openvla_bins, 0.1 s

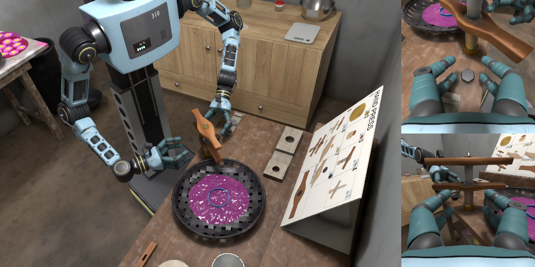R -69 58 1142, 92 -33 22, 39 65 -66, 56, tips 19 -36 131, 19 36 131, -19 36 131, -19 -36 131. L 61 -10 1245, -20 97 -16, -96 -16 25, 44, tips 19 30 131, 19 -30 131, -19 -29 131, -19 30 131. Base. Camera 1745, -8 -69 -72

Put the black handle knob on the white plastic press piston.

128 128 128 128 128 128 128 128 128 128 128 128 128 128 128 128 128 128 128 127 129 129 128 128 128 101 128 128 128 128 128 128 128 128 128 128 128 128 128 128 128
